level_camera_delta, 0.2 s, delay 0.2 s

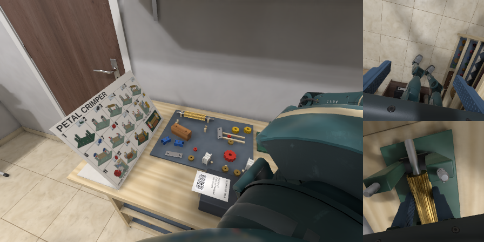R 473 537 490, -1 100 1, -30 1 -95, 31. L -466 285 -59, 0 100 0, 32 0 95, 110. Base. Head -42 41. Camera 584, 0 66 76, 100 0 0

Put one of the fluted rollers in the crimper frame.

R500502500500500500510 L500500500
